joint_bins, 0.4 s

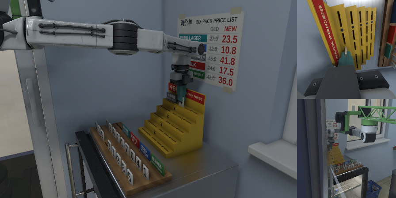R joints 19 87 -101 38 -85 79 -74, 997 51 197, 3 0 -100, -100 -6 -3, 4. Torso joints 578. Base. Camera 490 -752 492, 37 88 -30, 92 -40 -1

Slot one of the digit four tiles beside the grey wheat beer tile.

127 125 127 126 127 126 127 0 128 128 128 128
